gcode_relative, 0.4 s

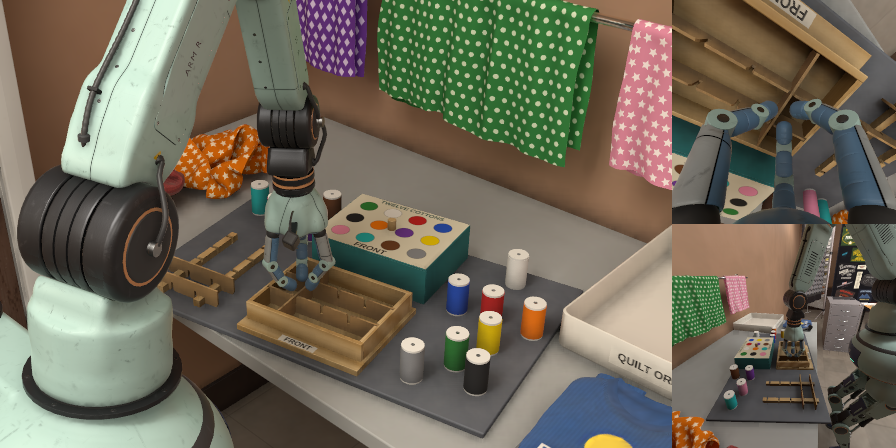R 359 101 845, 1 -5 -100, -18 98 -5, 15, tips 0 -16 147, 14 8 146, -13 8 146. Base. Camera -447 -712 1603, 64 59 -50, 68 -74 0

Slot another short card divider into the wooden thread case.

G91 G1 X-14.8 Y45.2 Z18.1 A0.9 B-0.6 C-20.1 S26.3
M100 (thumb) 0.0 -5.2 -0.1
M100 (index) 3.3 2.2 -0.8
M100 (middle) -5.4 2.3 0.6
